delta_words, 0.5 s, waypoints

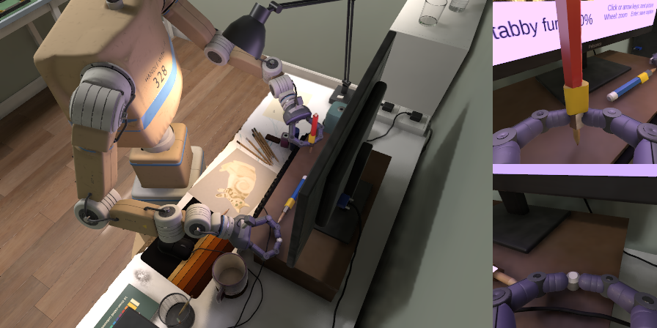R 68 871 399, 91 41 -7, -11 8 -99, 9, tips 0 -15 129, 0 11 130. L 185 827 704, 39 26 -88, -92 3 -39, 9, tips 0 14 130, 0 -11 131. Base. Camera 1020, -2 79 61, 100 3 0

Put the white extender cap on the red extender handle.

R left 1 up 6 away 1 close 9t500506497i500492496 L down 1 close 9t500478484i500533467 B500500500
